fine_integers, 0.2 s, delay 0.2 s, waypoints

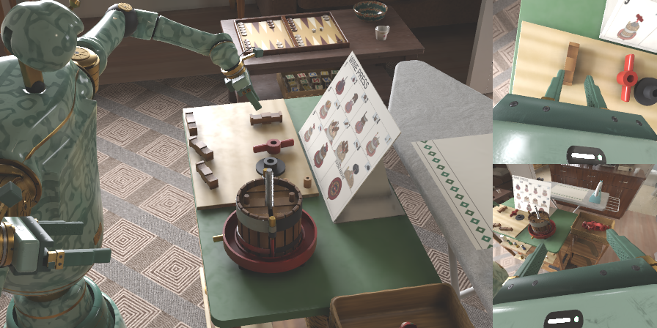R 298 -378 451, 77 51 -38, 61 -75 26, 110. L 467 630 95, 45 10 -89, 23 -97 1, 37. Base. Camera 636 -1129 1172, -9 80 -60, 100 10 -3
29805,-37810,45141,-22578,-10365,-16403,11000,46670,63021,9521,-29843,-3518,-7274,3748,0,0,0

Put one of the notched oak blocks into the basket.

29852,-37842,45128,-22580,-10362,-16405,11000,46650,64149,7995,-29735,-3697,-7303,3748,-1,-1,-1
